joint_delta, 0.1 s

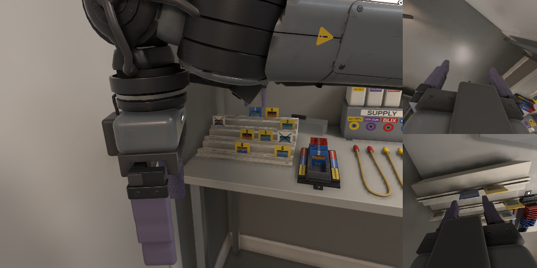R joints 70 82 -115 85 -45 1 -155, 309 -600 144, 0 0 -100, -93 36 0, 57. L joints 20 -5 1 85 -17 -106 17, 539 199 221, 0 0 -100, 0 -100 0, 94. Torso joints 786. Base. Camera 487 438 397, 4 -94 -34, -100 -2 -6

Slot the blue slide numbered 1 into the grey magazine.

R486487496486517504503500
